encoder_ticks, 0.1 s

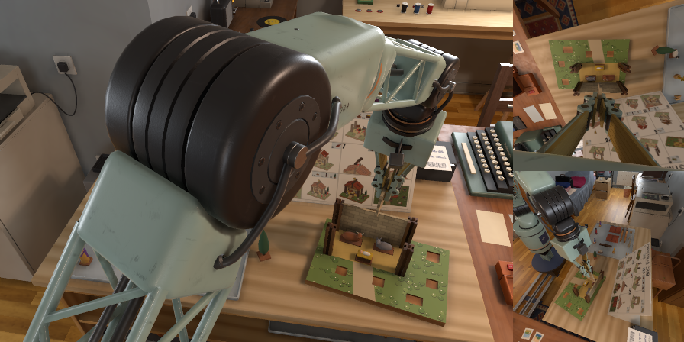R joints 30 39 76 6 52 -12, 882 -450 232, 23 -3 -97, 34 94 5, 5. Torso joints 17. Base. Camera 185 -286 888, 73 13 -67, 16 -99 -2
2384,2493,2915,2119,2641,1906,5,17,0,0,2048

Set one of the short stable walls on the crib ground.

2419,2491,2928,2127,2616,1787,0,17,0,0,2048
